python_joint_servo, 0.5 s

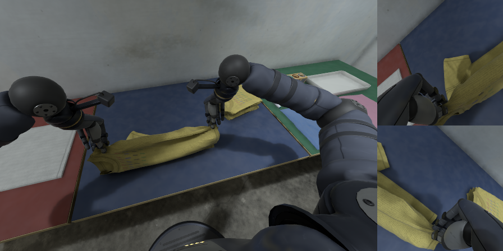R joints 68 54 -58 123 72 -101 63, 437 -209 132, -36 1 -93, 93 -3 -36, 0, tips 17 39 125, 22 52 126, 4 49 127, -13 47 121, -27 49 110. L joints 77 47 -67 122 74 -101 68, 435 157 145, -36 1 -93, -93 4 36, 0, tips 15 -39 125, 22 -52 126, 4 -53 126, -13 -47 122, -28 -49 110. Torso joints 582. Base. Camera 125 -23 530, 63 -19 -76, -29 -96 0
right.servo_j([1.194, 0.950, -1.021, 2.152, 1.256, -1.761, 1.098])
right.gripper.move(0.000)
right.move_thumb(0.017, 0.039, 0.125)
right.move_index(0.022, 0.052, 0.126)
right.move_middle(0.004, 0.049, 0.127)
right.move_ring(-0.013, 0.047, 0.121)
right.move_little(-0.027, 0.049, 0.110)
left.servo_j([1.346, 0.815, -1.161, 2.136, 1.298, -1.760, 1.184])
left.gripper.move(0.000)
left.move_thumb(0.015, -0.039, 0.125)
left.move_index(0.022, -0.052, 0.126)
left.move_middle(0.004, -0.053, 0.126)
left.move_ring(-0.013, -0.047, 0.122)
left.move_little(-0.028, -0.049, 0.110)
torso.move(0.582)
base.move(0.000, 0.000, 0.000)

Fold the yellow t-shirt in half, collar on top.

right.servo_j([1.180, 0.923, -1.040, 2.085, 1.239, -1.747, 1.060])
right.move_thumb(0.021, 0.078, 0.103)
right.move_index(0.019, 0.030, 0.115)
right.move_middle(0.005, 0.036, 0.119)
right.move_ring(-0.013, 0.048, 0.121)
left.servo_j([1.323, 0.790, -1.182, 2.045, 1.280, -1.735, 1.125])
left.move_thumb(0.020, -0.078, 0.103)
left.move_index(0.018, -0.028, 0.115)
left.move_middle(0.005, -0.042, 0.120)
left.move_ring(-0.013, -0.047, 0.121)
